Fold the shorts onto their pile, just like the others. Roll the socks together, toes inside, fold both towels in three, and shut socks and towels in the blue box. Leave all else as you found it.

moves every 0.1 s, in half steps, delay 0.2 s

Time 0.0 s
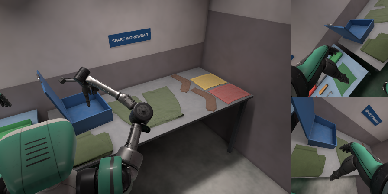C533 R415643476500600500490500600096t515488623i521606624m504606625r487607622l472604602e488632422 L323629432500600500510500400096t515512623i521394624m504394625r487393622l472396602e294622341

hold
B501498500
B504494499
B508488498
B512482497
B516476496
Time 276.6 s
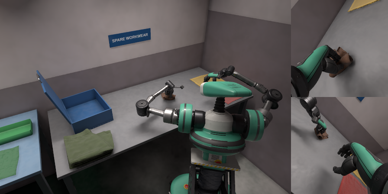C533 R623697596486598516436479574048t515515625i521579626m504578626r487579621l473581609e709687525 L548737618497600505487504401007t514464625i518441626m503443625r487447622l472447609e487702532

L499484516484496502500
L499486516484496502500
L500488517482496503500
L498490518482496503500
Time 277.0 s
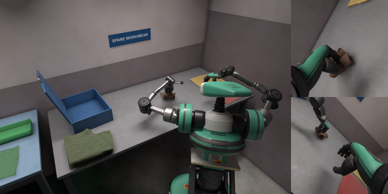C533 R623697596486598516436479574048t515515625i521579626m504578626r487579621l473581609e709687525 L547734621496599491490490401007t515464625i518441626m503443625r487447622l472448609e491702539

L498494518482496503500
L498496518482496503500
L498496518481496501500
L498496521481498501500
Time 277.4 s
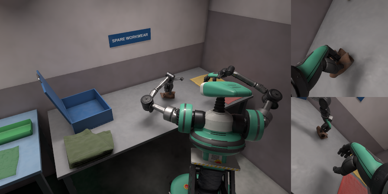C533 R623697596486598516436479574048t515515625i521579626m504578626r487579621l473581609e709687525 L547732624495598480492479403007t515464625i518441626m503443625r487447622l472448609e497702547

L498498521484498502500t504466484
L498500521484498502500
L496500522482496503500
L497500524482496503500i502520492
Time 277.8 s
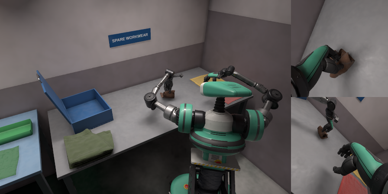C533 R623697596486598516436479574048t515515625i521579626m504578626r487579621l473581609e709687525 L547732629494594466494466406006t515464625i518441626m503443625r487447622l472448609e504701553

L497504524482498503500
L497508524484498502500r500502499
L497510524484498502500
L496510522486498500500
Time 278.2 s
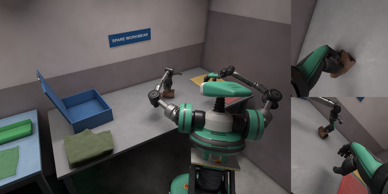C533 R623697596486598516436479574048t515515625i521579626m504578626r487579621l473581609e709687525 L546732633494589454496454411006t516464625i521442626m503443625r487447622l472448609e513700560

L497510520488498501500
L498508514491498501500
L499506506496500501500
L498502501
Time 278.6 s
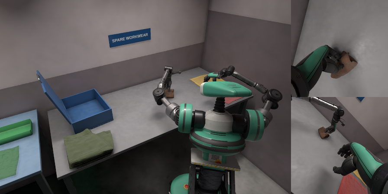C533 R623697596486598516436479574048t515515625i521579626m504578626r487579621l473581609e709687525 L546734637495584446497446416006t516464625i521442626m503443625r487448622l472448609e521699565

hold
hold
hold
hold
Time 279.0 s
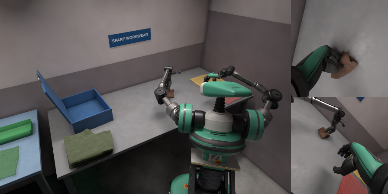C533 R623697596486598516436479574048t515515625i521579626m504578626r487579621l473581609e709687525 L545734637494584446497446416006t516464625i521442626m503444625r487448622l472448609e522699565

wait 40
L500500503497498500500
L497500507
L495502511496496501500
L492506513494494502500
L492508513493494500500
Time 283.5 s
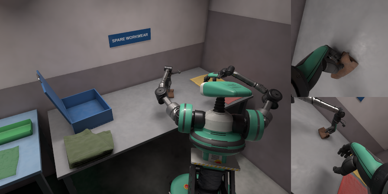C533 R623697596486598516436479574048t515515625i521579626m504578626r487579621l473581609e709687525 L545735638495583444498444417006t516464625i521442626m503444625r487448622l472448609e524698566

L494510512493494500500
L493514510494494499500
L494516509496494501500
L495516506496494501500
